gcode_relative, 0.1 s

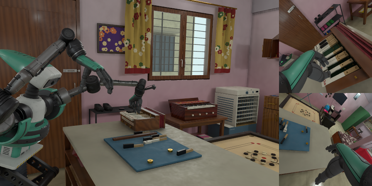R 482 -241 358, 0 0 -100, 100 0 0, 96, tips 15 -12 123, 21 106 124, 4 106 125, -13 107 122, -28 104 102. L 615 437 128, 5 -4 -100, 50 -87 6, 20, tips 15 -29 125, 23 -65 125, 6 -65 126, -10 -40 66, -22 -40 59. Base. Camera 694 -1095 466, -4 99 -13, 100 5 2

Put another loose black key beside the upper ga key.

T2 G91 G1 X-2.9 Y0.2 Z7.7 A0.0 B0.0 C-1.5 S19.1
T2 M100 (thumb) -0.2 -1.0 0.0
T2 M100 (index) -0.8 1.4 -0.5
T2 M100 (middle) 1.0 0.8 0.1
T2 M100 (little) 0.8 1.1 1.2
